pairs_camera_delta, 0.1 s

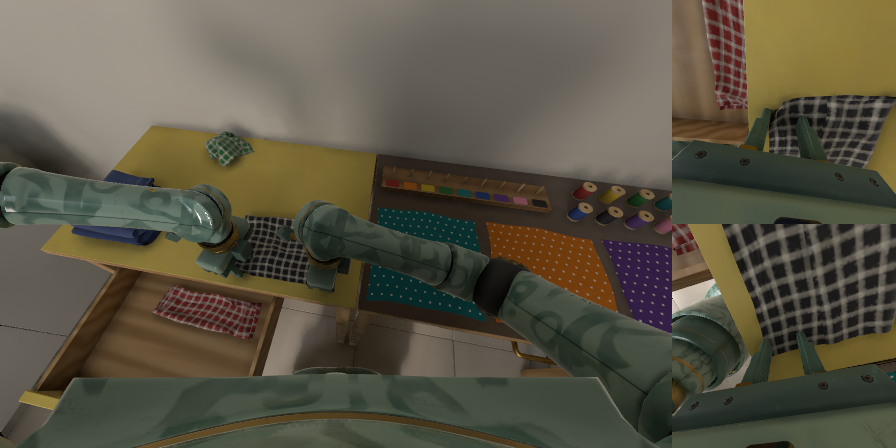R -18 117 554, 0 53 85, 21 -83 52, 36. L -213 91 571, 0 52 85, 31 -81 50, 36. Base. Head 0 58. Camera 1305, 0 -53 -85

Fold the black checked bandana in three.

R: position x=+1 y=+0 z=+5 grip=-10 | L: position x=+0 y=+1 z=+4 rotation rx=-0.1 ry=+0.0 rz=+0.0 grip=-10 | base forward=+0 left=+0 turn_left=+0.0
